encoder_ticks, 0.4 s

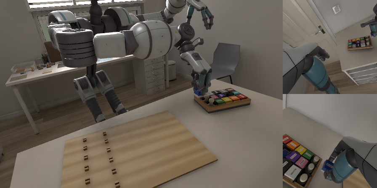R joints 116 19 -92 96 50 -97 104, 791 51 103, 2 -2 -100, 88 -48 3, 17, tips 21 31 153, 23 81 155, 9 55 81. L joints 86 88 -31 127 82 -82 39, 564 423 323, 0 0 -100, -100 0 0, 119, tips 22 14 152, 30 -130 154, 6 -130 154. Torso joints 420. Camera 1090 -558 425, -67 59 -44, 70 71 -10
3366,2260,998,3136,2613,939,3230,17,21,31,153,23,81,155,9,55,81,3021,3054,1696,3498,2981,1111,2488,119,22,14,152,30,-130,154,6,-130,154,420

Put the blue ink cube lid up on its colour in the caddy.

3364,2104,999,2927,2611,956,3216,2,22,38,152,24,75,154,9,54,82,3020,3056,1696,3498,2982,1115,2488,119,22,14,152,30,-130,154,6,-130,154,420
